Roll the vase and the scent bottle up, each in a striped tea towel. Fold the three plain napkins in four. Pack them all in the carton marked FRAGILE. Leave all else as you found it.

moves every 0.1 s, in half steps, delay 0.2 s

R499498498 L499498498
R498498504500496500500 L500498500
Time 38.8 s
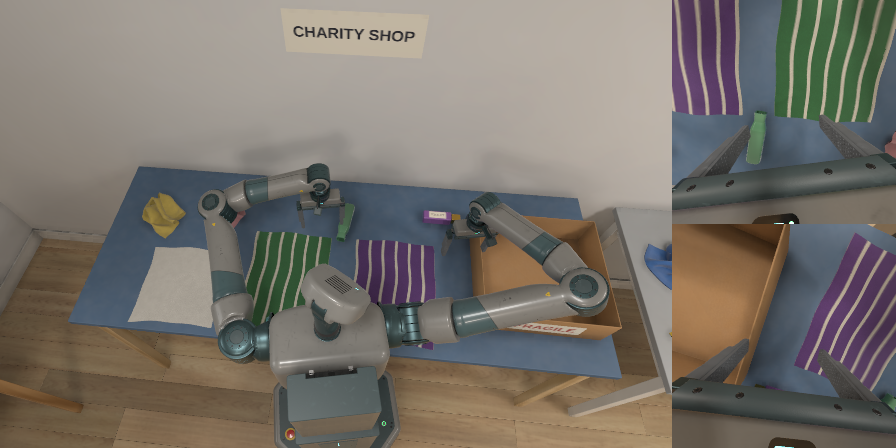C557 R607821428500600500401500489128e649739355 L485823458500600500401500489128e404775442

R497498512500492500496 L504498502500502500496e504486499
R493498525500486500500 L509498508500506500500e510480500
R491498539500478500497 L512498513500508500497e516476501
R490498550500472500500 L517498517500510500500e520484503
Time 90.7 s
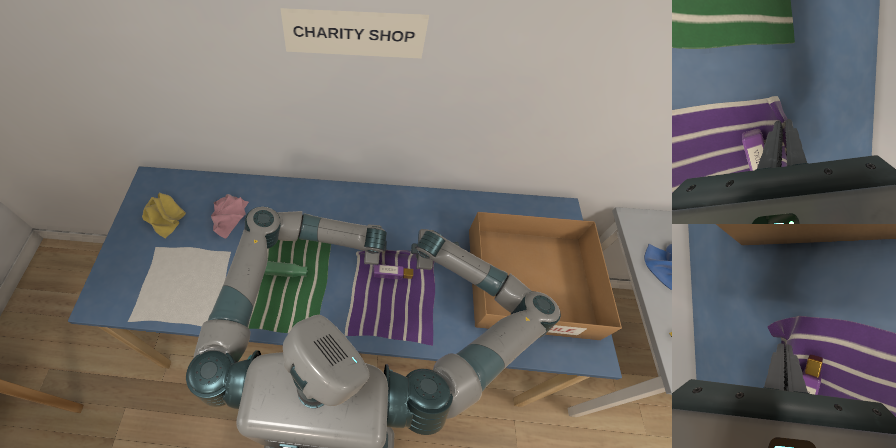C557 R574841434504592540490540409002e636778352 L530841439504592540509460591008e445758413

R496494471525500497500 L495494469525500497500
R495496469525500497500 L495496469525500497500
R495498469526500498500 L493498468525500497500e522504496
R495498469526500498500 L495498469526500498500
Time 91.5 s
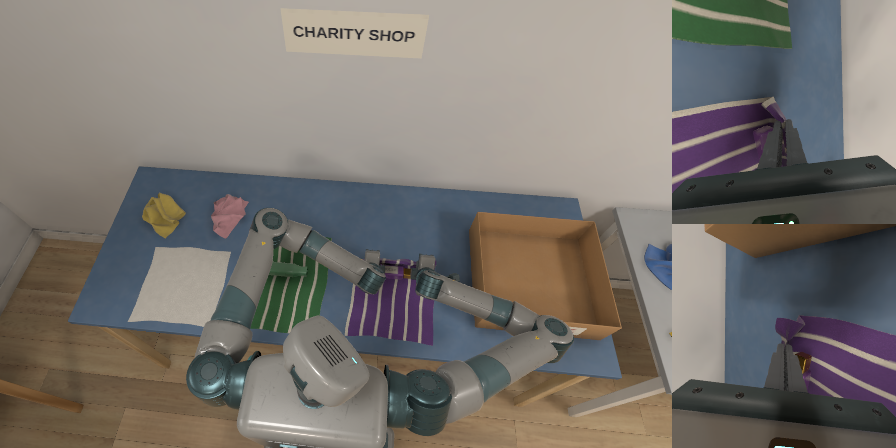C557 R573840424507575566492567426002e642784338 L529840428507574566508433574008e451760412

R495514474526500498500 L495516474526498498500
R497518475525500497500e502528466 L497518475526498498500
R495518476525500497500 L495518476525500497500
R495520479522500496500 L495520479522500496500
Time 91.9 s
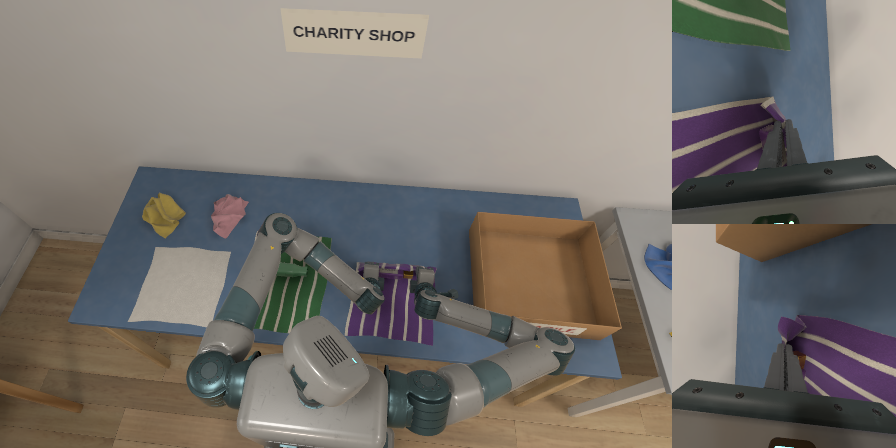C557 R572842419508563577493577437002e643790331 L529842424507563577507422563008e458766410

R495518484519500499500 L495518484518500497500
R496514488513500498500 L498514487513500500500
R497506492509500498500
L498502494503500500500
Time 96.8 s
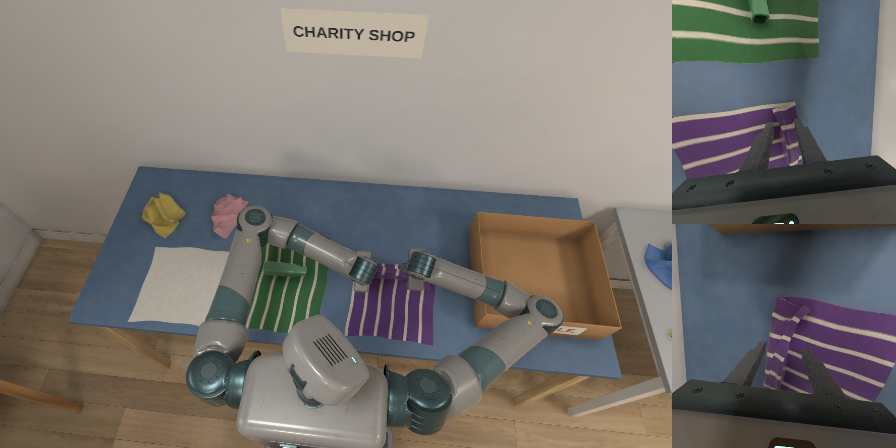C557 R562835414503594534492535407068e636778353 L521835416504591542508458590039e439758414

R489500506496500501503 L476496508497500500500
R481500511493500500500 L460494517493500500500
R476502515493500500500 L448494524491500502500
R476502518490502500500 L439492528491500502500e430484502
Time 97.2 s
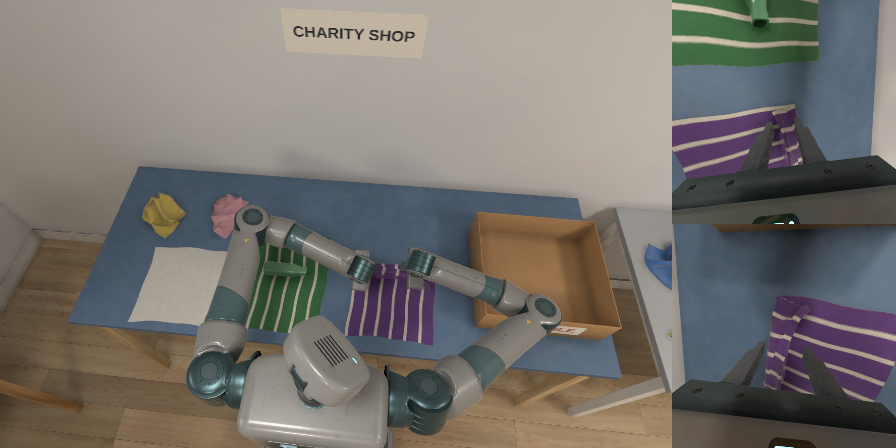C557 R562835414503594533491533406071e635778354 L519835417504591541508458591039e437758414

R475504516488502501500 L433492530490500500500
R474504519488500501500 L431492531490500500500
R473504517488500501500 L431494531488500501500
R476506518487500500500 L431496531490500503500
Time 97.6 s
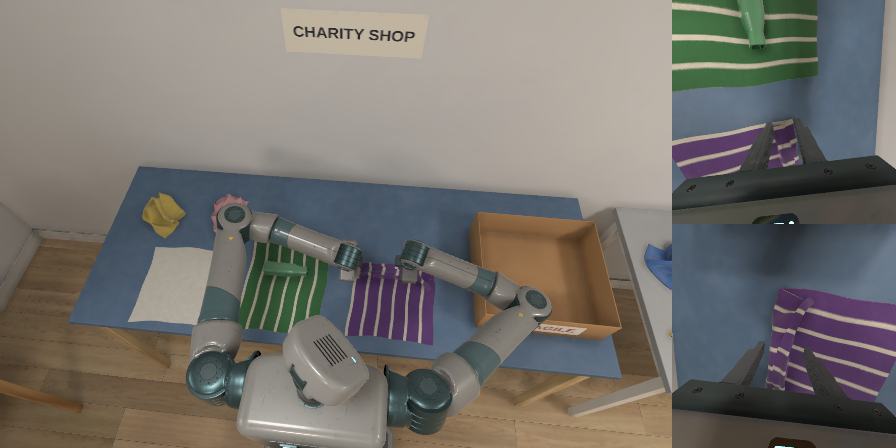C557 R557836418503596526490526404071e631779360 L508834422504593536509464593039e426756415

R476506515486500501503 L432496533490500503500
R480506513487500502500 L431496534488500501500
R480506510488500501500 L429496532490500500500
R482508509488500501500 L429496532490498500500
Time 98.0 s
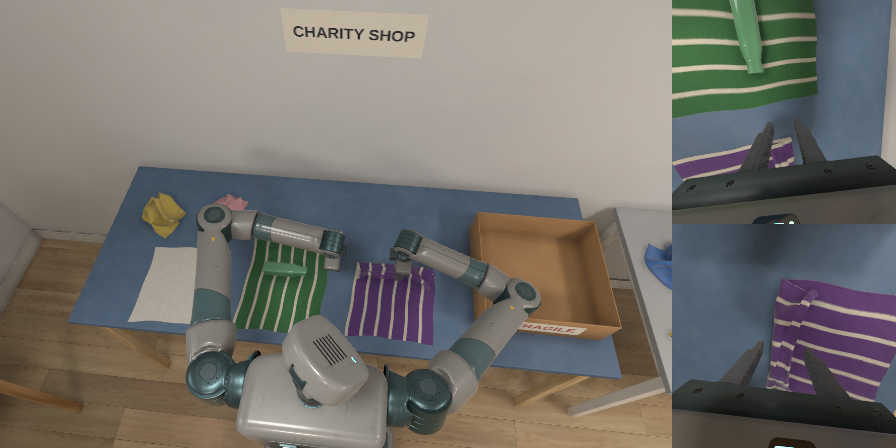C557 R553838421502598518491518402074e625779366 L496833428502596529509471595039e412755413

R482508509488500501500 L431498531491500502500
R486508508488500501500 L432498533490500503500
R489508506488500501500e485506513 L434498532490500503500e451492484
R492510503488500501500e480502517 L432498533488500501500e454492484
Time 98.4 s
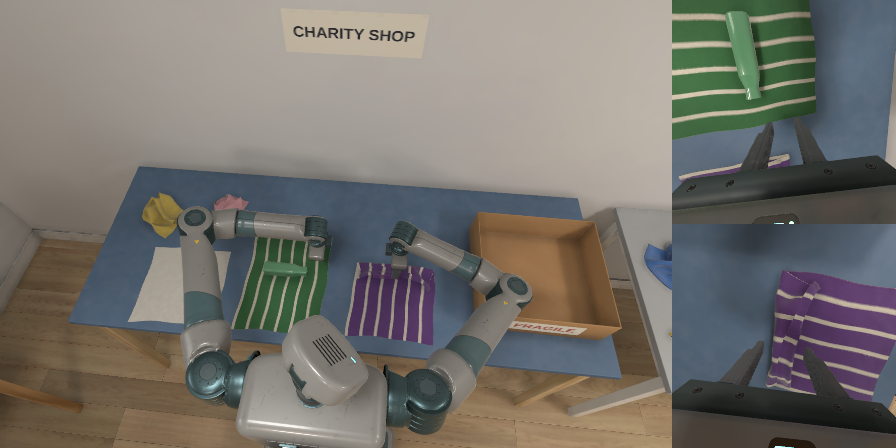C557 R550840423501599510490510401074e621780370 L483833435502597523509477597039e400754410

R493510500488500501500e482500516 L432498533488500501500
R494510499490500500500 L432500533490500500500
R498510497493502500500 L434500532491500502500
R499512496 L434502532493500500500
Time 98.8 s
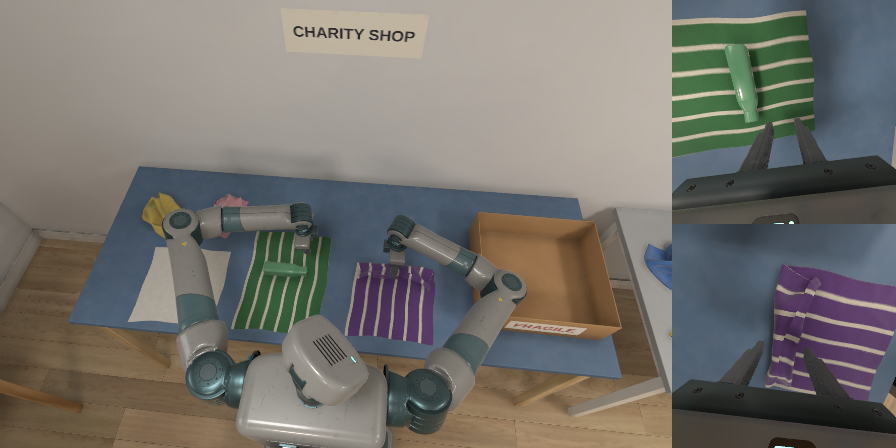C557 R549842424500600502490502400074e617780373 L470833442501599515510485598039e388753406

R499512496 L434504532494500502500
R500514497 L434508532494500502500
R500514500 L433510534494500502500
R500516500 L433512534493500500500
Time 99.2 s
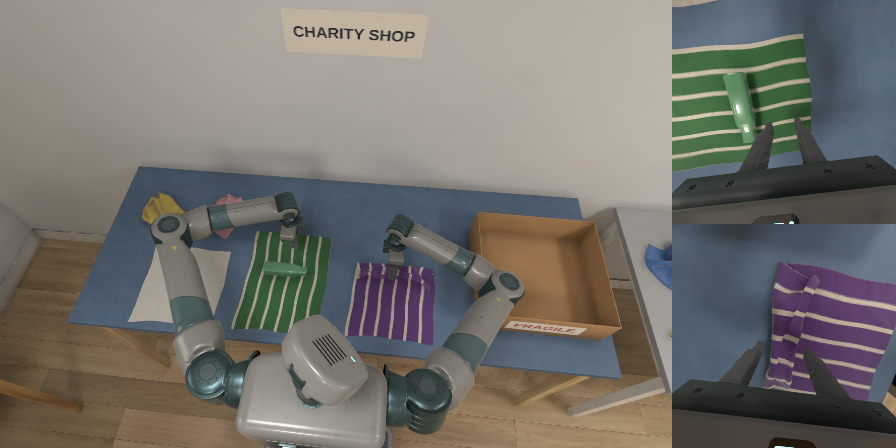C557 R548844424500600500490500401074e617781373 L458834448501600510510490599039e382753403

R499516498 L433512534493498500500
R499518496 L435514533493500500500e488504494
R500518497 L437516532494500502500
R500518497 L438516531494500502500
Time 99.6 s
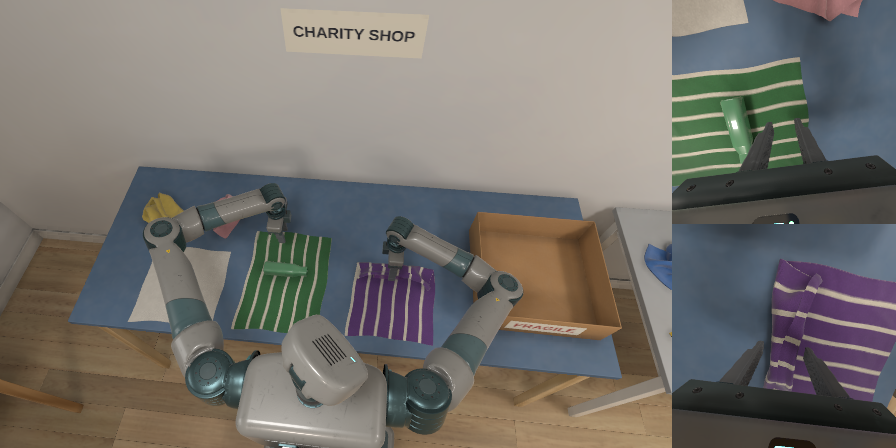C557 R548848424500600500490500401074e616783373 L446837454501600505510495599039e377755401

R500516500500500500497 L443514530
R499514498 L453512524496500501500
R499510498 L466510515
L480504507
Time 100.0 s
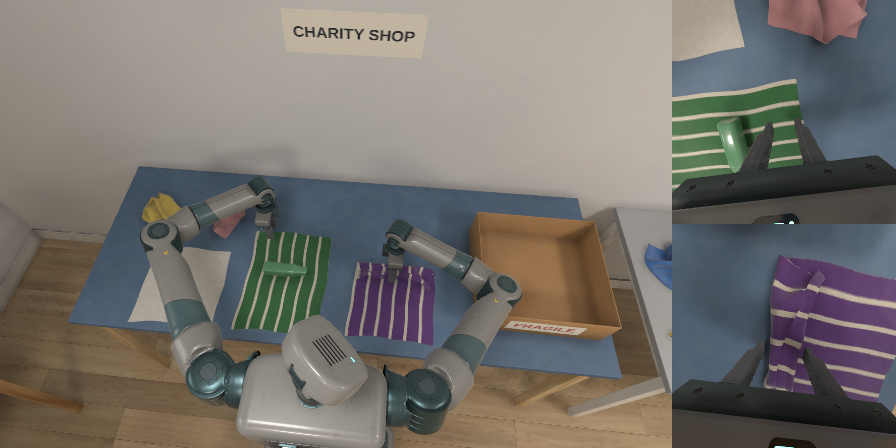C557 R548851424500600500490500401071e616785372 L435840460500600501510499600039e376756400

hold
hold
hold
hold
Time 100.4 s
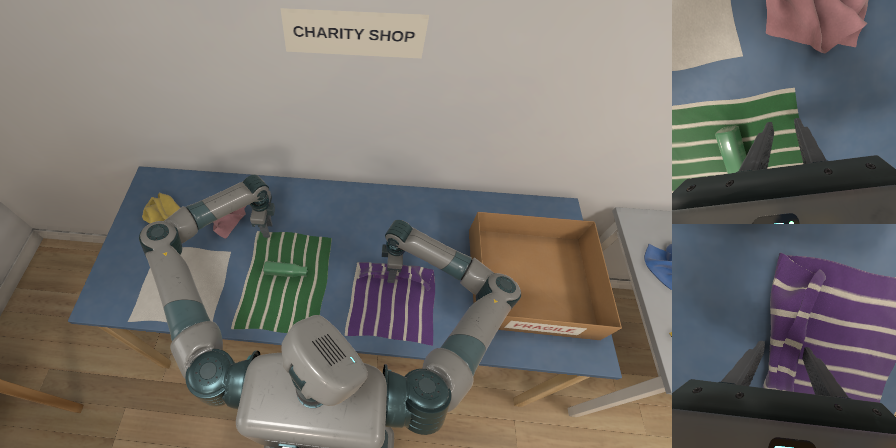C557 R548852424500600500490500401071e616785372 L433841461500600501510500600039e375757400

hold
hold
hold
L502498499
R503498498 L503498498
L503498498
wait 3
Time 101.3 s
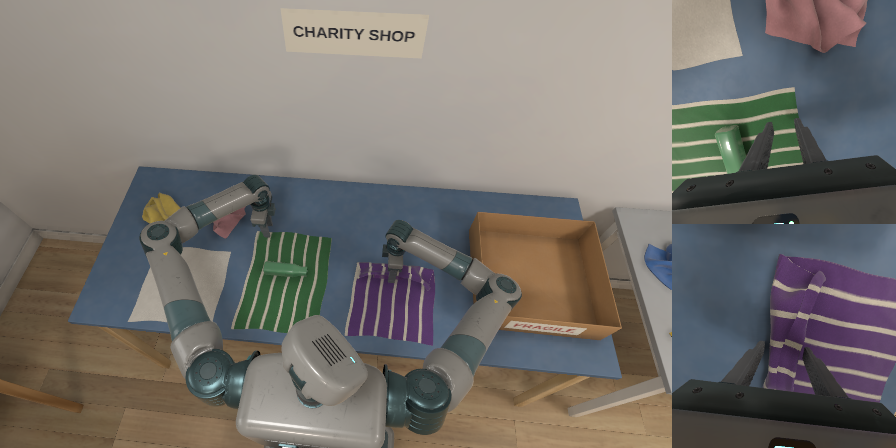C557 R549852424500600500490500401071e616785372 L433841461500600501510499600039e375757400

R500500497500500500495
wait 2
R499498498500500500495
hold
R499498498500500500495
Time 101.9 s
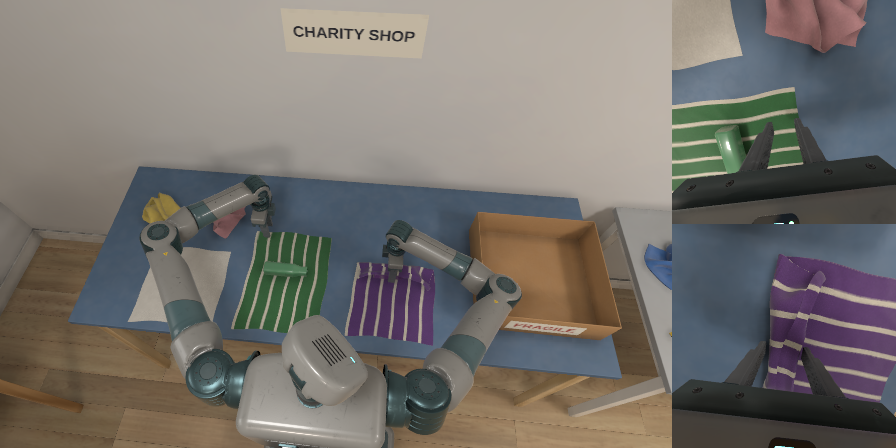C557 R549852424500600500490500401066e616786372 L433841461500600501510499600039e375757400

hold
R500498497502500499495
hold
R500498497500500500495
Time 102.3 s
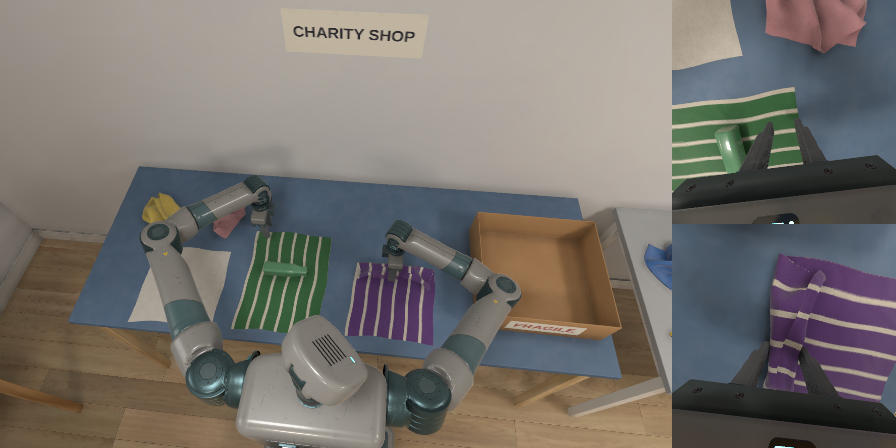C557 R549852424500600499490500401051e616786372 L433841461500600501510499600039e375757400

hold
R502498499501500502495
hold
R500498497500500500495
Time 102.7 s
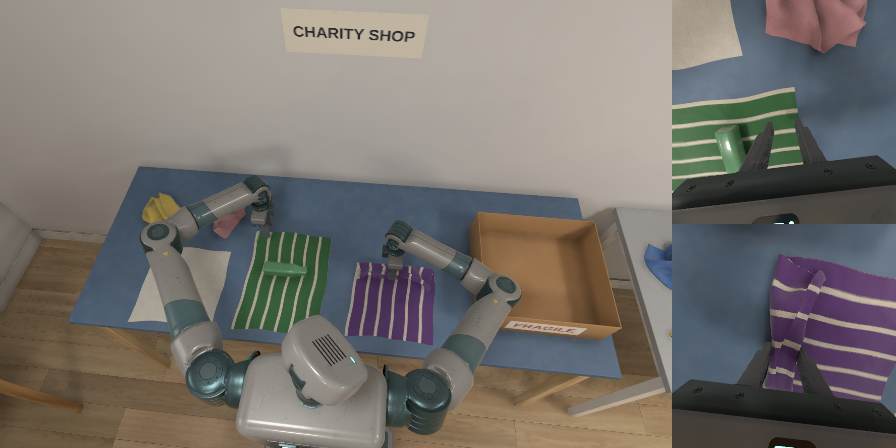C557 R549852424500600500490500401041e616786372 L433841461500600501510499600039e375757400

hold
hold
hold
hold
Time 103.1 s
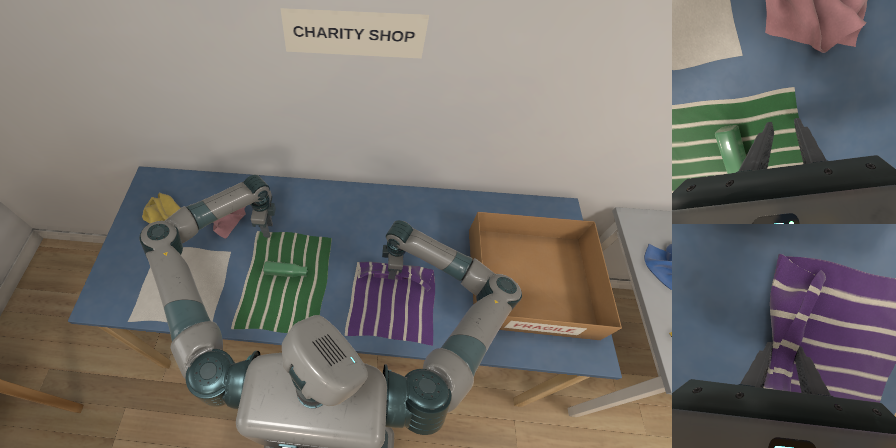C557 R549852424500600500490500401041e616786372 L433841461500600501510499600039e375757400

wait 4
R500496500504498499500
R500494500512498499500
R500492500519500499500
R501492502524500499500
R501492502529500499500
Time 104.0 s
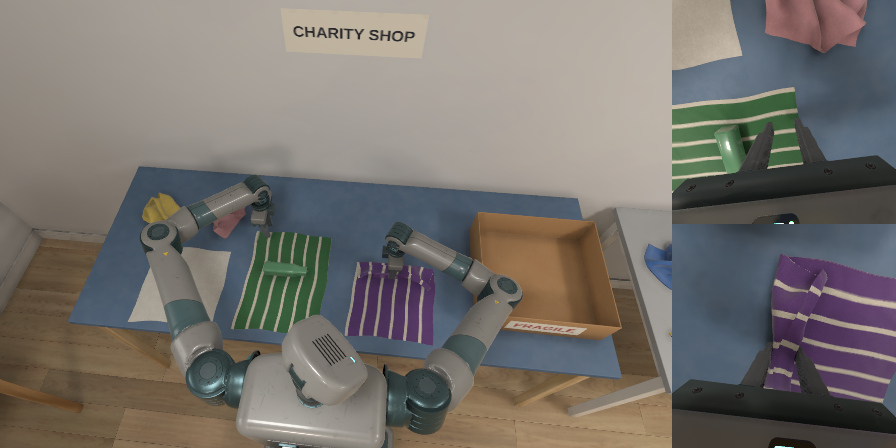C557 R549852424501600506490506401041e617786371 L433841462500600500510500600039e375757400

R502492503532498496500
R500492503534500495500
R500492503534500495500
R500492503533500498500
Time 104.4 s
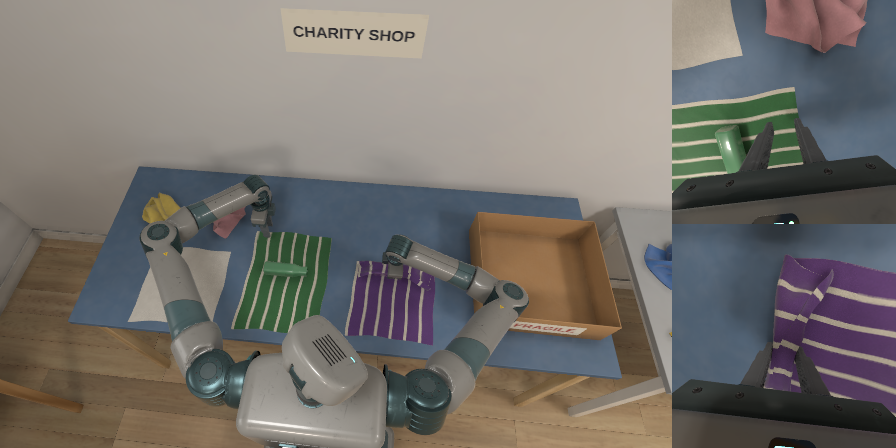C557 R549851425502597522491522403041e620787368 L433841461500600501510499600039e375757400

R500492503533500498500
R501494502533500498500
R500494503532500496500
R501494504534500495500
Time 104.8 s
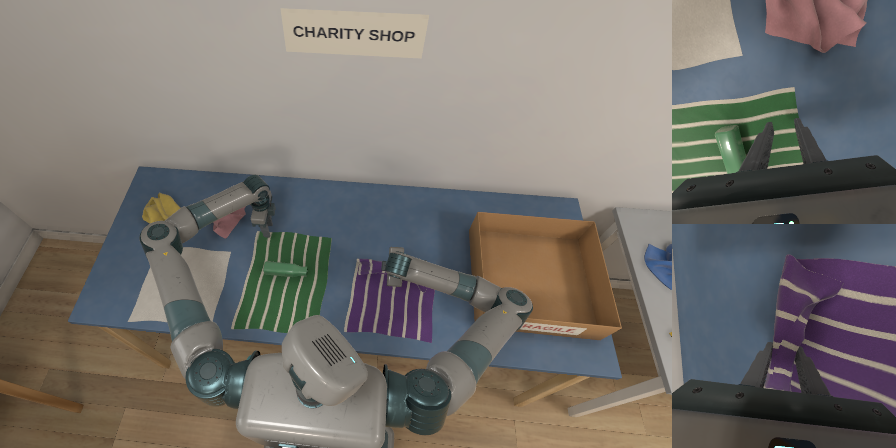C557 R549850426504589544491545411041e624790362 L433841461500600501510500600039e375757400

R500496503535500497500e505522476
R501498502535500497500
R501498502533500498500
R500500503533500498500
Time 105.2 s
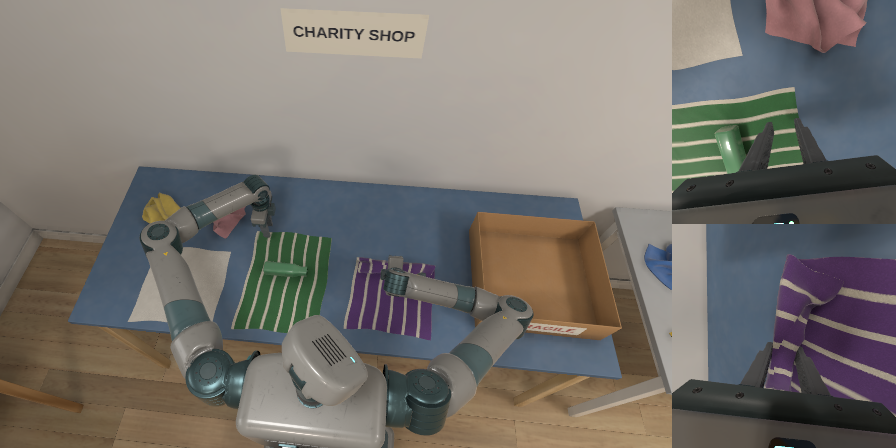C557 R549850427507578562493563423041e625795358 L433841462500600501510499600039e376757400

R500500503535500497500
R498502501532500496500
R498500501529500496500
R500500500523498498500
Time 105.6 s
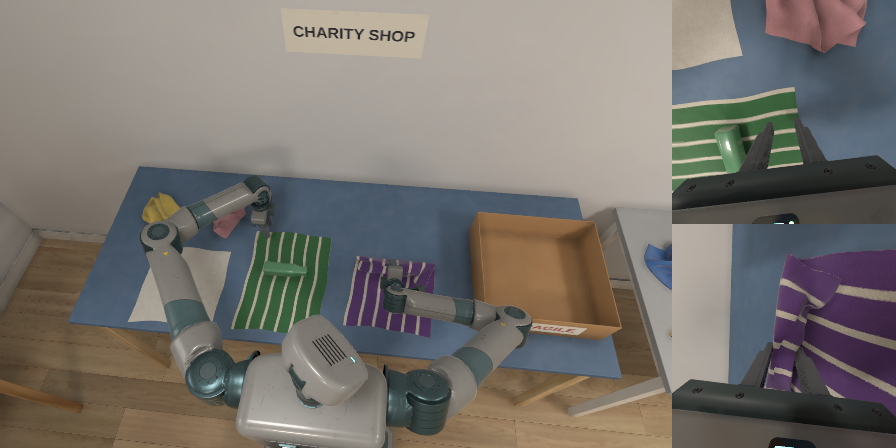C557 R549850428508563577494577437041e625801352 L433841461500600501510499600039e376757400

R500500500518498497500
R500500500512500499500
hold
hold
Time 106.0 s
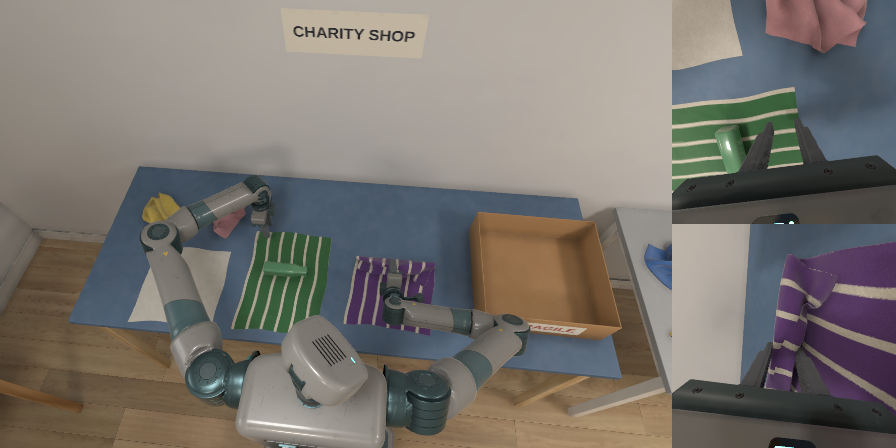C557 R549851428508553584495585447041e625805349 L433841461500600501510499600039e376757400

hold
hold
R500498500500500500510
R501498502500500500505
hold
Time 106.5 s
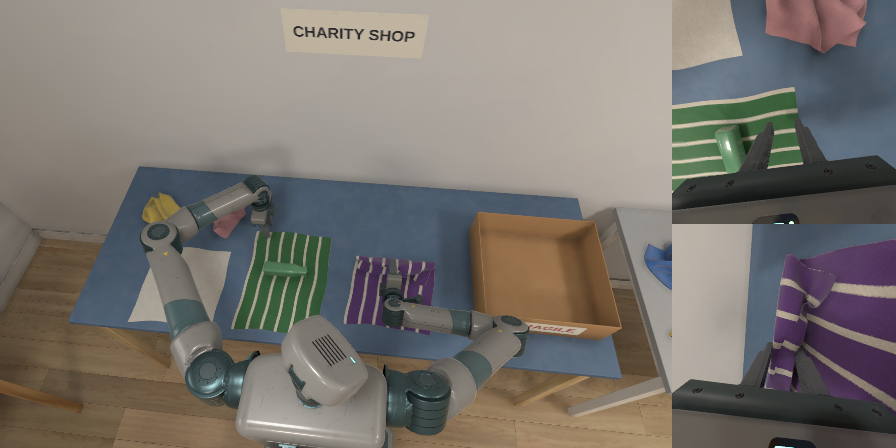C557 R549851428508553585495585448046e625805349 L433841461500600501510499600039e376757400

hold
hold
R500496497
hold
hold
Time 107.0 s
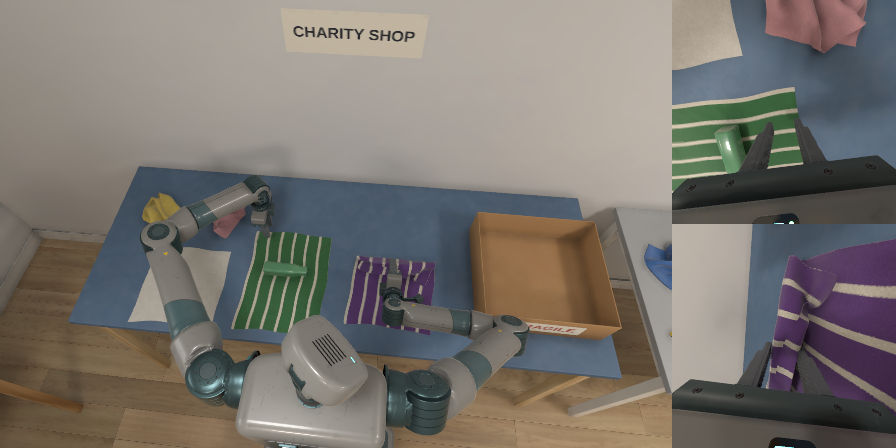C557 R549851428508553585495585448046e625805349 L433841461500600501510499600039e376757400

hold
R499490496500500500506
R498482491500500500517
R498472484
R498470477500500500504
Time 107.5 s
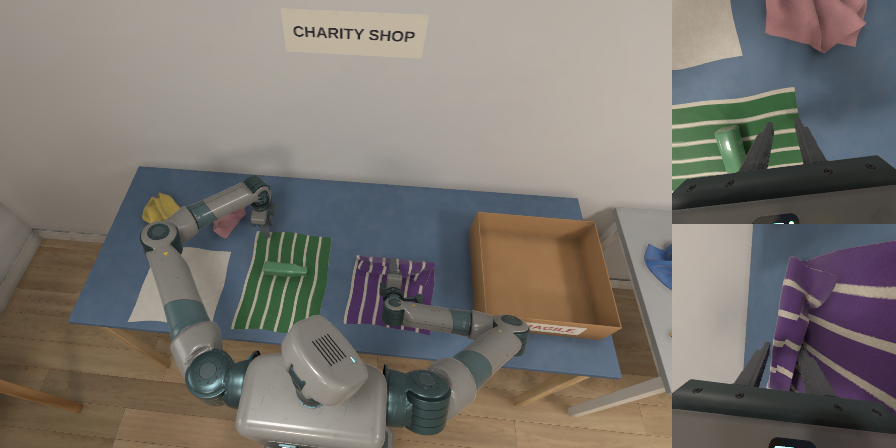C557 R549849428508552585495585448062e625805349 L433841461500600501510499600039e376757400

R496466471497500500500
R496470468494500499500e507484510
R498478474486500501500
R499486486477500502504
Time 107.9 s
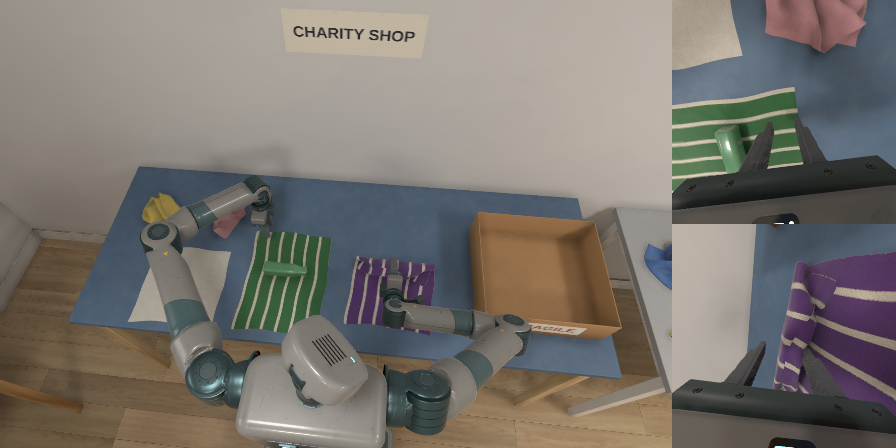C557 R548845424508554584495584447067e625804349 L433841461500600501510499600039e376757400

R500492493470500503500
R500492493465500503500
R500494493465500503500
R499496496465500503503
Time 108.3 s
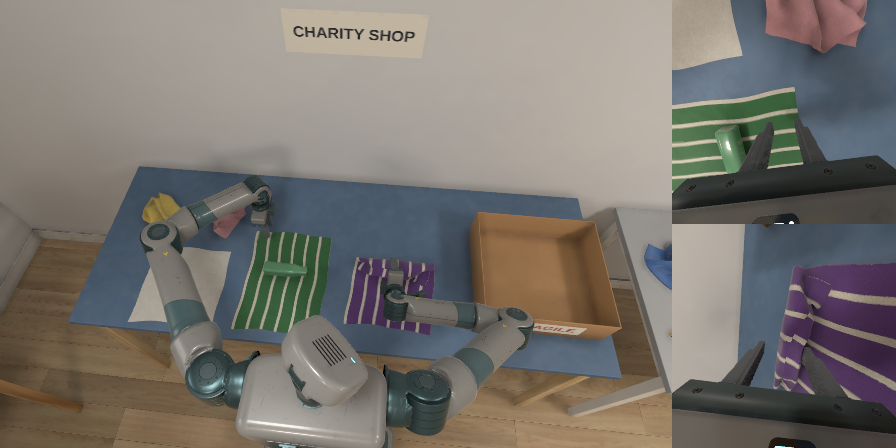C557 R548842421507568573494574433071e626797354 L433841461500600501510500600039e376757400

R500496497466500505500
R500496500466500505500
R500498500468500504500
R500498503470500503500
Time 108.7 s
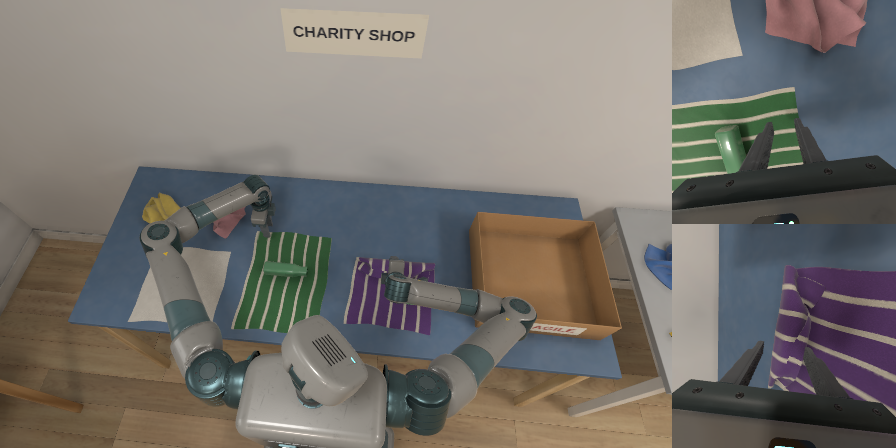C557 R549842421505582557492557419074e626791359 L433841461500600501510499600039e376757400

R500500503477500502500
R500498503484500502503
R501498502491500502500
R502498499
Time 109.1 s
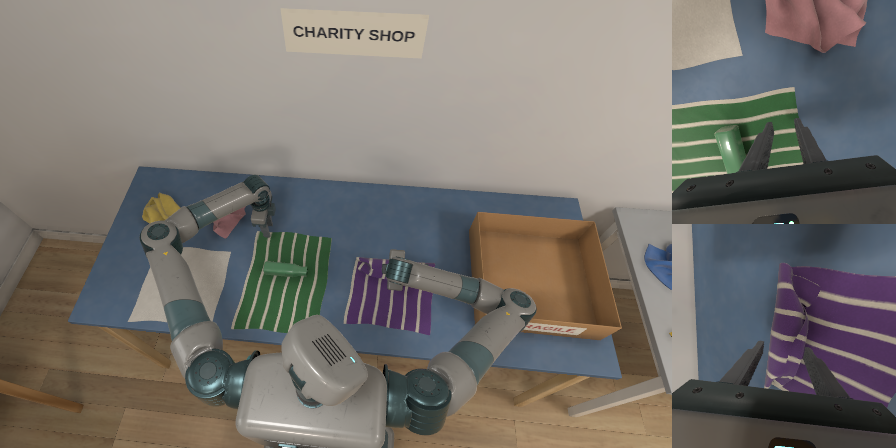C557 R548842422504590544492544410077e625788362 L433841461500600501510499600039e376757400

hold
hold
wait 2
R502498506494500499500
R501496514490500500500
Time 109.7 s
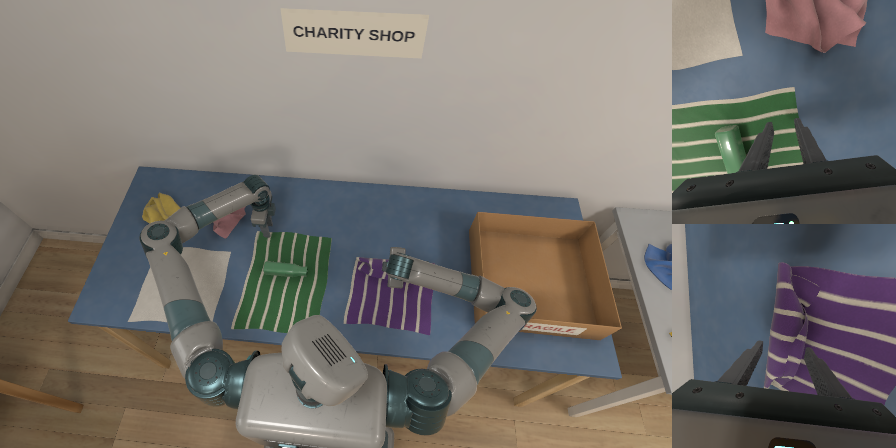C557 R549842422504591542491542410077e625787362 L433841461500600501510499600039e376757400

R502494526481500501500
R502494533477500502500
R504496539472500503500
R504498539470500503500
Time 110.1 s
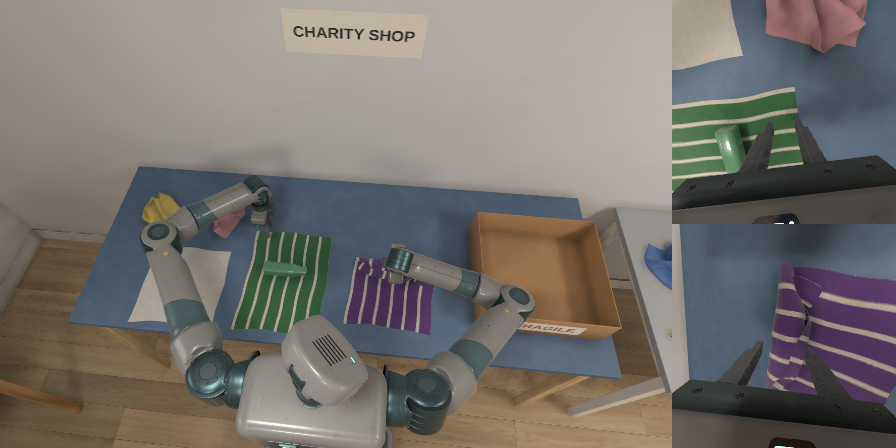C557 R549842425504594535491535407077e622785366 L433841461500600501510499600039e376757400

R504496539468500504500
R503500538468500504500
R502510533472500503500e460486540
R502524526478500501500
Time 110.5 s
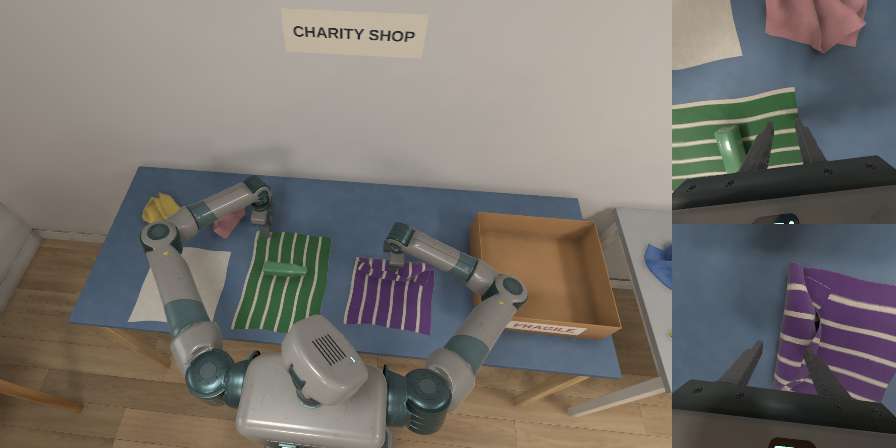C557 R550842432502598518491518402077e618782372 L433841461500600501510499600039e376757400

R503526520486500501500
R502524513491500502500
R502514506496500501500
hold
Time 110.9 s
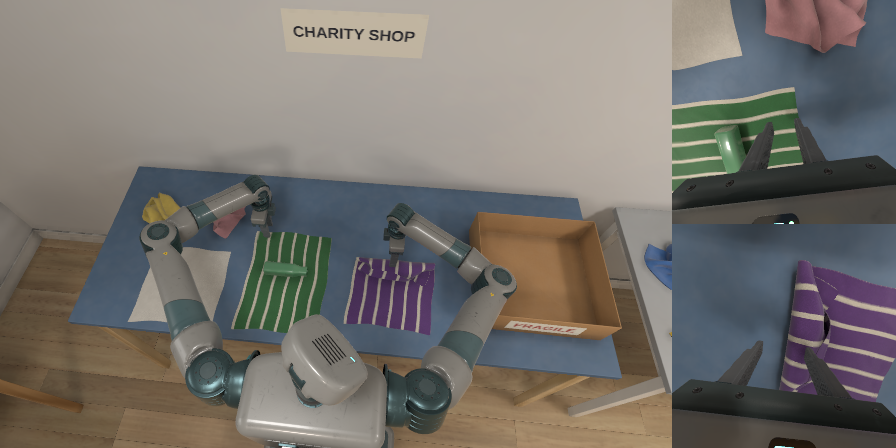C557 R550846438500600501491501400077e611781378 L433841462500600501510499600039e375757400

hold
hold
R500500497
hold
R501502494
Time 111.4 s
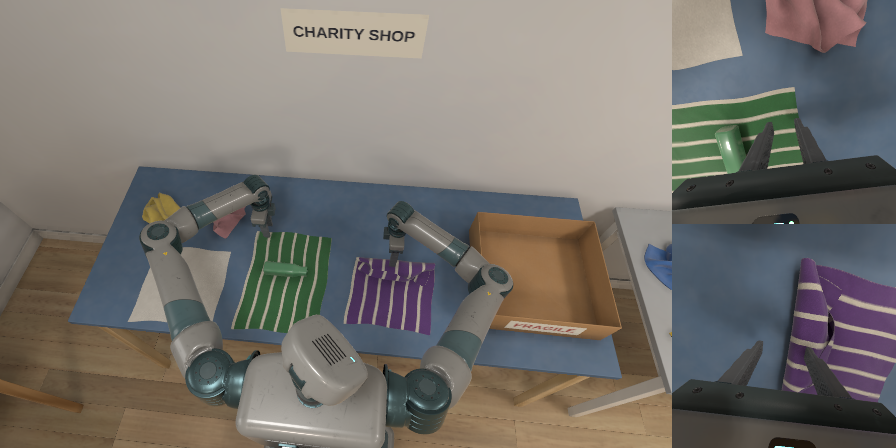C557 R550847439500600500491500400077e610782378 L433841461500600501510499600039e375757400

R500502490
R499502486
R500500483
R499500481
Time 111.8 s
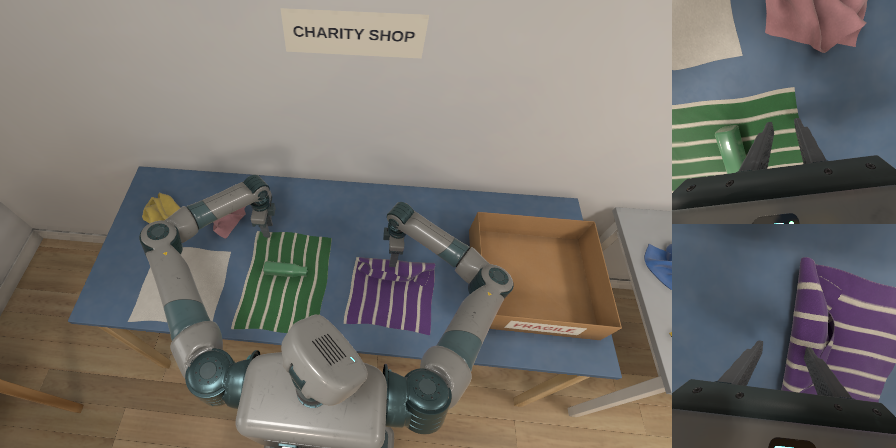C557 R550848438500600500491500400077e611782378 L433841461500600501510499600039e375757400

R499500481
R499500481
R499500481
R499502481
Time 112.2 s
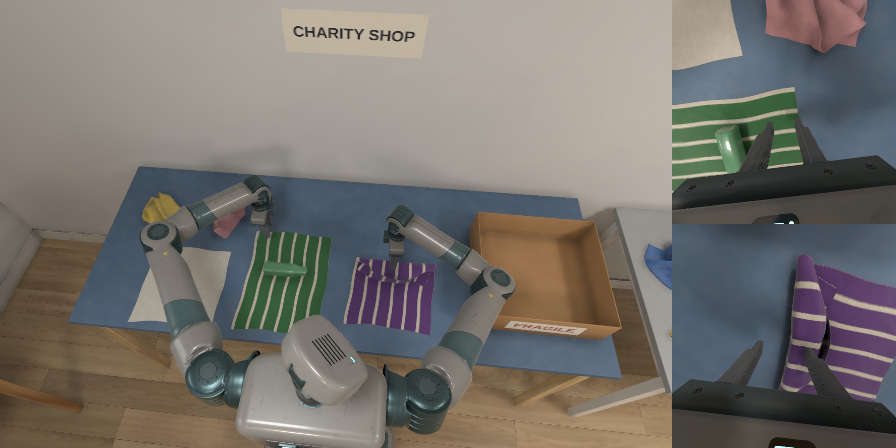C557 R550848435500600500491500400077e612783377 L433841461500600501510499600039e375757400

R499500481
R500500483
hold
hold
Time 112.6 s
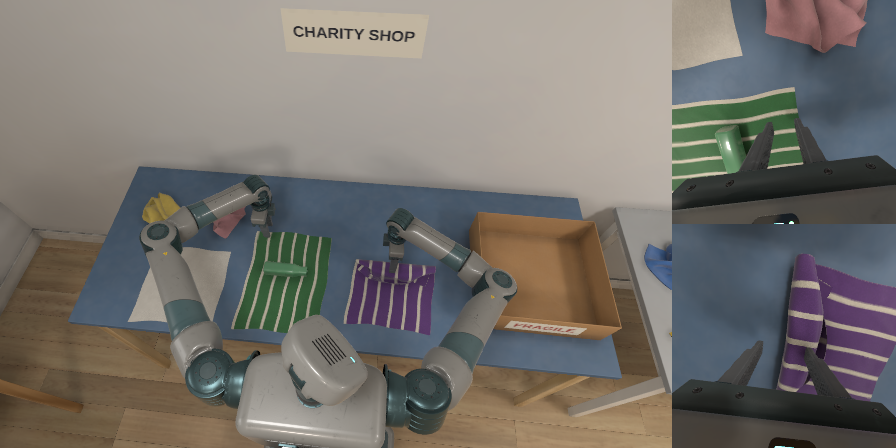C557 R549848432500600500491500400077e613783375 L433841461500600501510499600039e375757400

hold
R499496496500500500503
R499492488500502500507
R497492480
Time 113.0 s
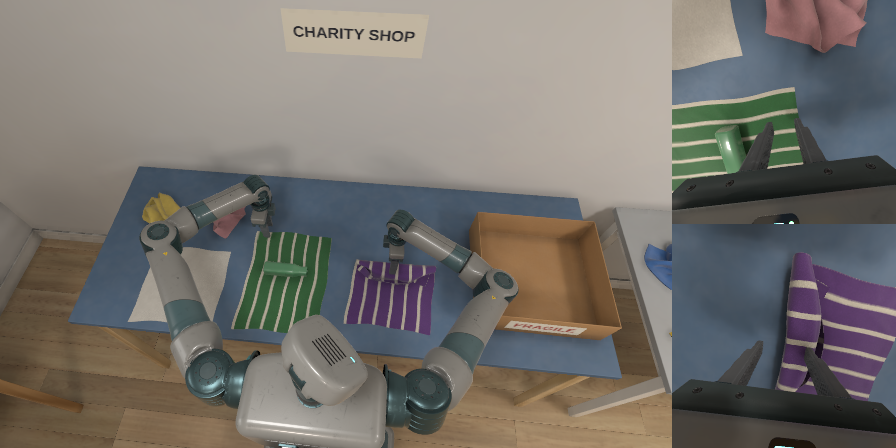C557 R550848431500600500491500400079e614783375 L433841461500600501510499600039e375757400

R497494470500502500504
R497498470
R498502474
R498512484
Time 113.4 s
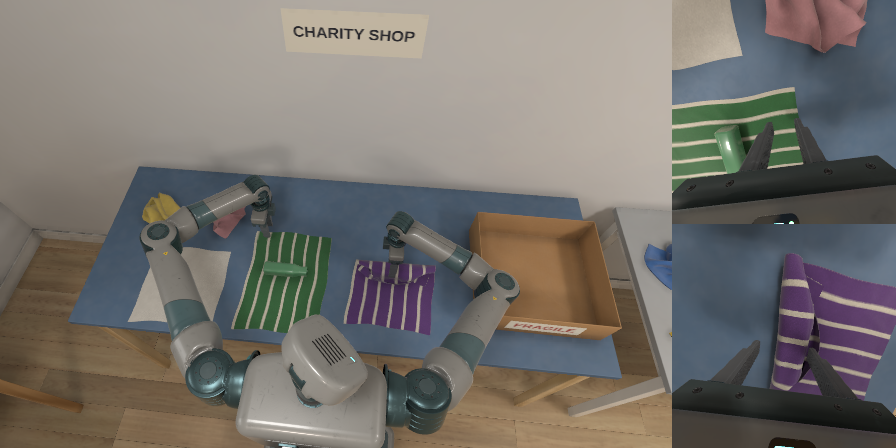C557 R549847428500600500490500401088e615783374 L433841461500600501510499600039e375757400

R500522493
R500526497
R500522497
hold
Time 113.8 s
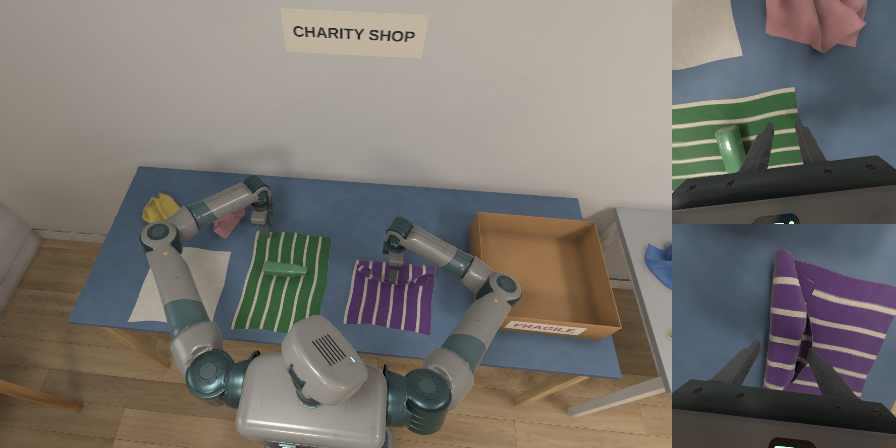C557 R549850425500600500490500401088e615785372 L433841461500600501510499600039e375757400

R500504497
hold
hold
R499498498500500500495
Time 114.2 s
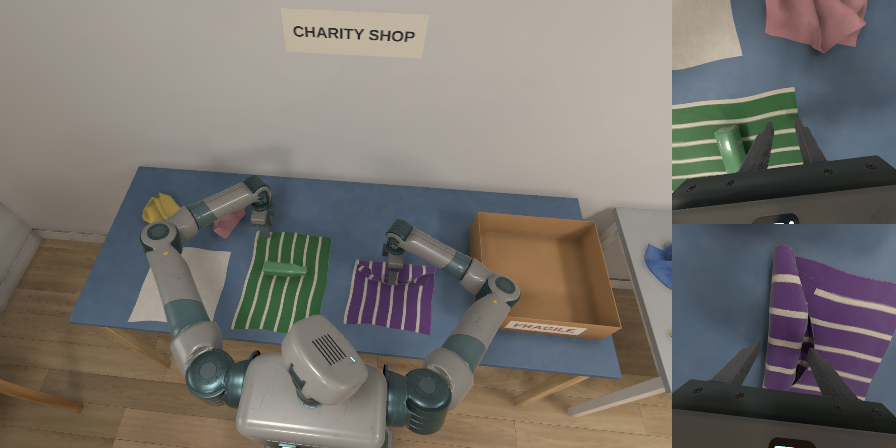C557 R549852425500600500490500401088e615786372 L433841461500600501510499600039e375757400

hold
R499498498500500500495
hold
R502498499500500500495
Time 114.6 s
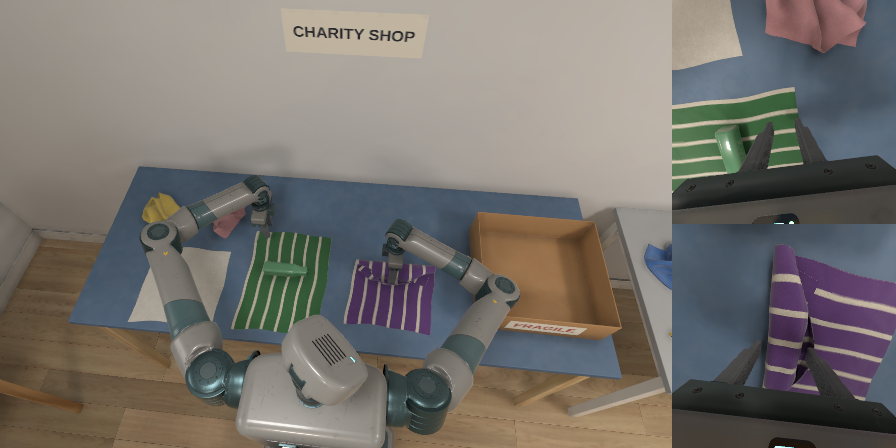C557 R549852425500600500490500401079e615786372 L433841461500600501510499600039e375757400

hold
R500498497500500500495
R500498497
R500498497500500500495
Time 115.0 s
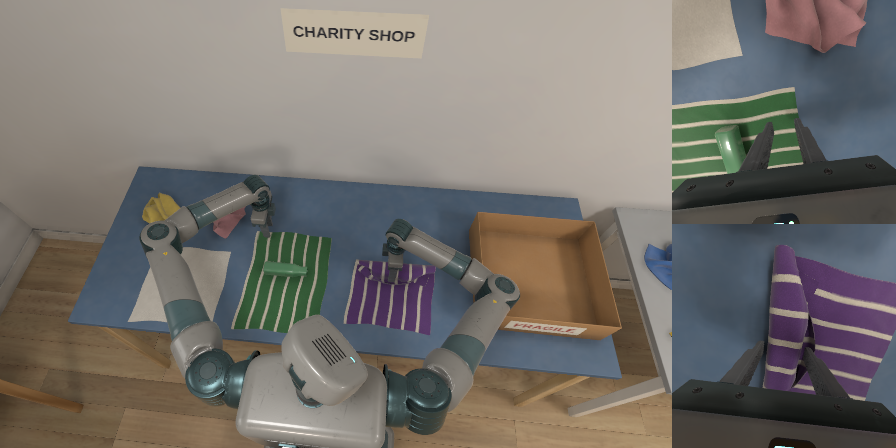C557 R549852425500600500490500401069e615786372 L433841461500600501510499600039e375757400

hold
R500498497501500502495
hold
R500498497500500500495
